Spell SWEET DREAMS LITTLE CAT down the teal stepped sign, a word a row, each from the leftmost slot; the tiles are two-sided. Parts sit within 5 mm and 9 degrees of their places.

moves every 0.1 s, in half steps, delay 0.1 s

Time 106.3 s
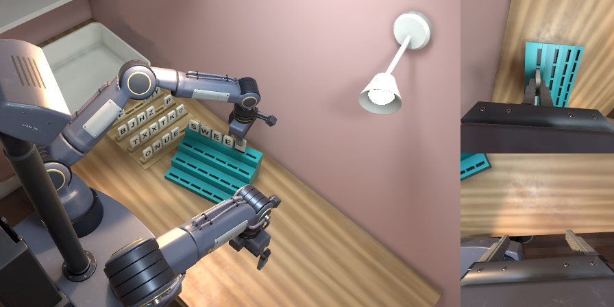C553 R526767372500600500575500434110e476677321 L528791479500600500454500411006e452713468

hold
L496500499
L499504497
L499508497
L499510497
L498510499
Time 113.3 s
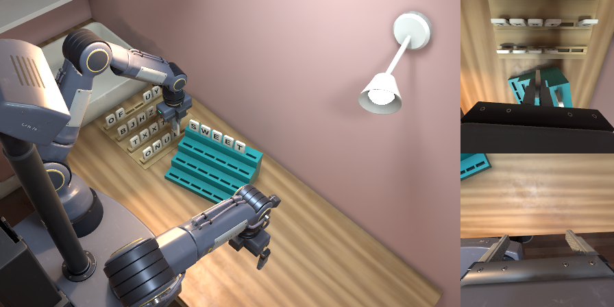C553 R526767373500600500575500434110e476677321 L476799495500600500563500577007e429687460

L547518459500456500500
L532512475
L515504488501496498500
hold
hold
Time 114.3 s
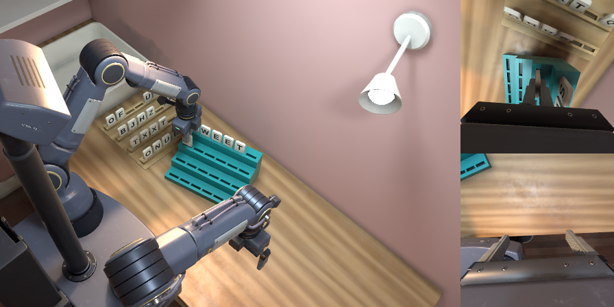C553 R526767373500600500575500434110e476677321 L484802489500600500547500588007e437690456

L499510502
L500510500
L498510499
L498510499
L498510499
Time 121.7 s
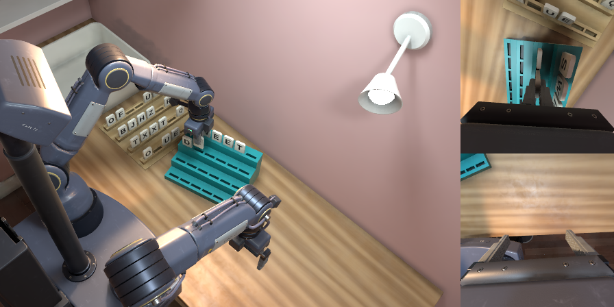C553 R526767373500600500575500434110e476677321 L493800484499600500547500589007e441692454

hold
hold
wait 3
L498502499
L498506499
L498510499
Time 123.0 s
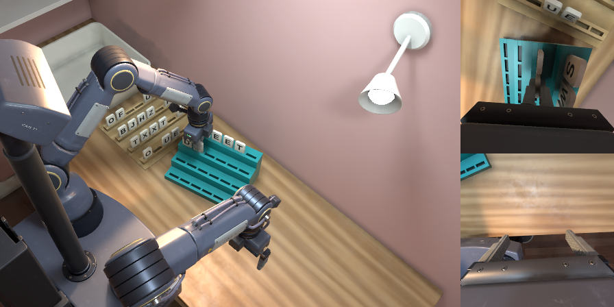C553 R526767373500600500575500434110e476677321 L493805484500600500547500588007e443694455

L498506499
L498504499500500500514
hold
hold
hold
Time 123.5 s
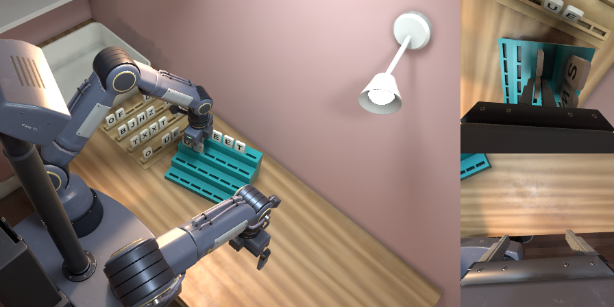C553 R526767373500600500575500434110e476677321 L493807484500600500547500588021e444694456

hold
hold
L496480499
L494460500
L484442503
L465438510500504500500
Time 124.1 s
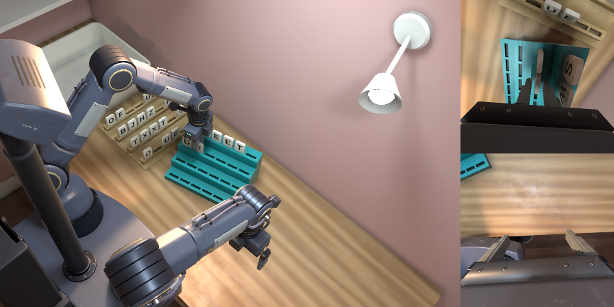C553 R526767373500600500575500434110e476677321 L492800484500600500547500588021e440691454

L432458522500526500500
L402484535500552500500
L392506546500578500500
L394514551500596500500
L403522556499604502500e428506558
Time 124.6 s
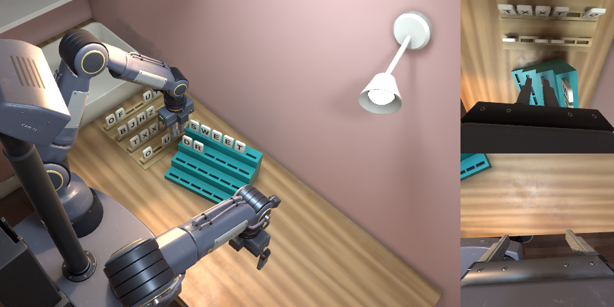C553 R526767373500600500575500434110e476677321 L470796494501600500584499554021e421685461

L410528563501604503500
L415534571502606501500
L420538575500606500500
L426542583500604500500
L434548584500596500500
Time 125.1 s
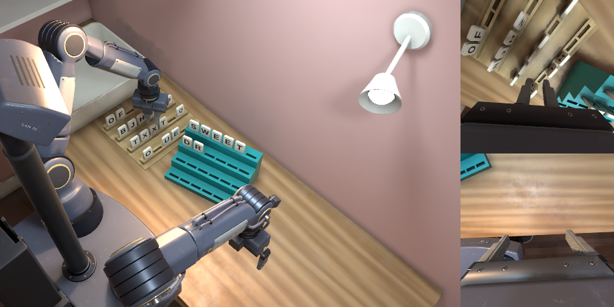C553 R526767373500600500575500434110e476677321 L449805512500600500594500466021e407691476

L440552585502576501500
L448548580502550501500
L466534558500526500500
L479522537
L491510516
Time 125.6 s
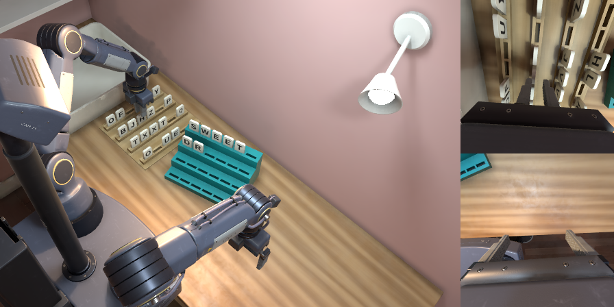C553 R526767373500600500575500434110e476677321 L438816529500600499572499431021e401702488

hold
hold
L501498498
L501500498
L501512498
L501526498
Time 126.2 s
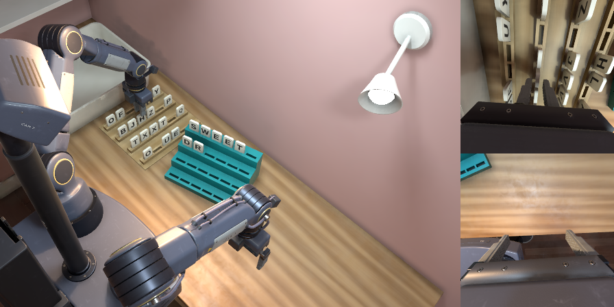C553 R526767373500600500575500434110e476677321 L438818530500600500572500431021e402703488

L500534500
L500534500
L499528497
L499520497502500501479
hold
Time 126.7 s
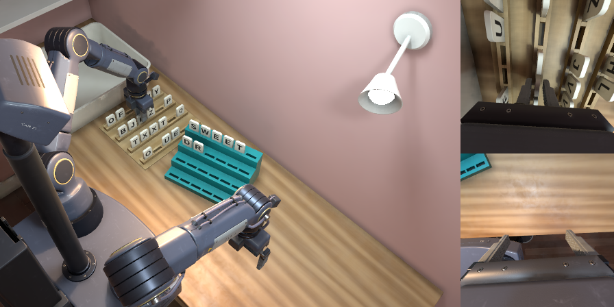C553 R526767373500600500575500434110e476677321 L438825530500600500573500431021e404707491

hold
L500498500
hold
hold
L498496499
L499482497
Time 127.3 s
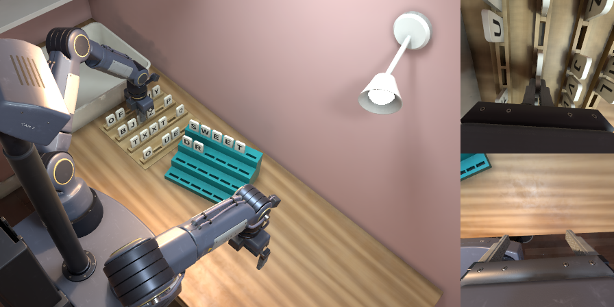C553 R526767373500600500575500434110e476677321 L438826530500600500573500431007e404708491

L501462496
L515434486501498498500
L532414473500494500500
L555406455500480500500
L572412442498460499500
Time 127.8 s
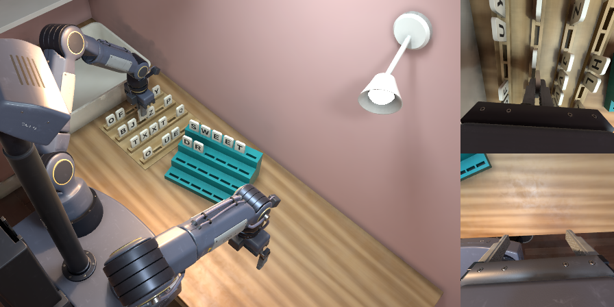C553 R526767373500600500575500434110e476677321 L442811527500600501575501434007e404697483

L579422434498438499500
L579430434500424500500e535464453
L582436432500414500500
L581446434498412499500
L583454433498408499500
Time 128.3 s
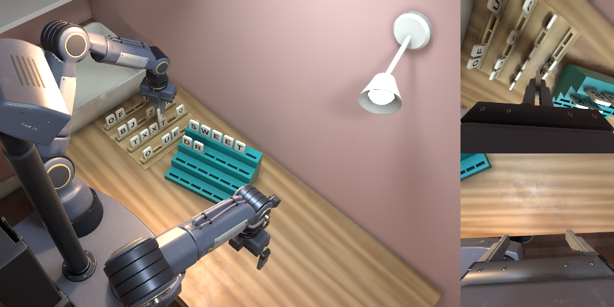C553 R526767373500600500575500434110e476677321 L463793510500600501599500489007e414688470

L584462431500408500500
L587470428500404500500
L587480430501406498500
L592490427501408498500
L592498425501416498500
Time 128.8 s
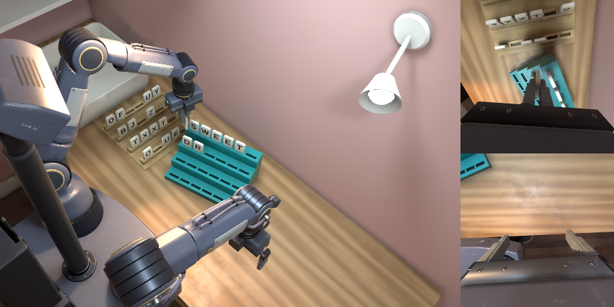C553 R526767373500600500575500434110e476677321 L486785493500600500575500566007e429686458

L581516434500442500500
L566532446500468500500
L538558468
L516572484
L501564496499500497500
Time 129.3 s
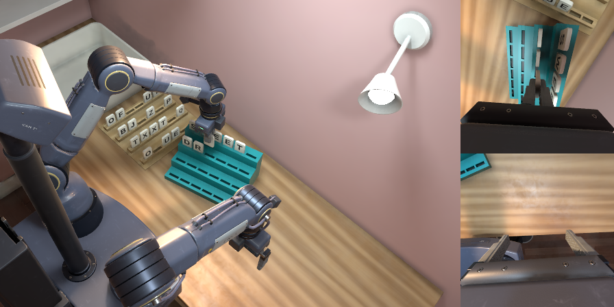C553 R526767372500600500575500434110e476677321 L503794479499600501547500588007e444693452

L498542499
L497520501
hold
L498498499
hold
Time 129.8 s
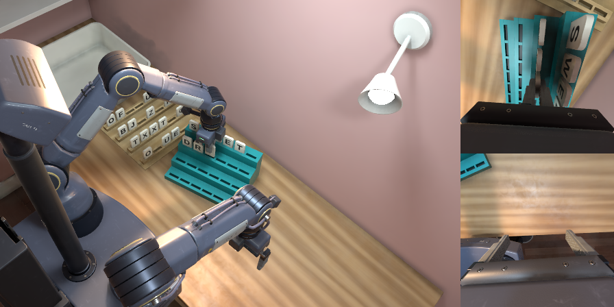C553 R526767373500600500575500434110e476677321 L503802479500600500547500588007e447695453

hold
hold
L497498501
hold
L496498501
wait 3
L498500499
L498504499
L500508500
